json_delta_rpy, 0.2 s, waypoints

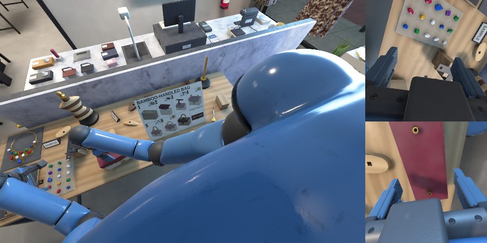R 491 138 1010, 0 0 -100, -99 11 0, 90. L 528 417 1070, 31 14 -94, 95 -4 31, 94. Base. Head -39 61. Camera 82 -41 1713, 38 -30 -87, -63 -78 0

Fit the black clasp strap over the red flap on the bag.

{"right": {"position": {"x": -4.1, "y": -9.2, "z": 2.6}, "rotation": {"roll": 1.6, "pitch": -1.6, "yaw": -1.0}}, "left": {"position": {"x": 6.8, "y": -7.0, "z": -1.9}, "rotation": {"roll": 0.3, "pitch": 0.8, "yaw": -0.7}, "grip": 0.85}, "base": {"forward": 0.1, "left": 0.1, "turn_left": 0.0}}
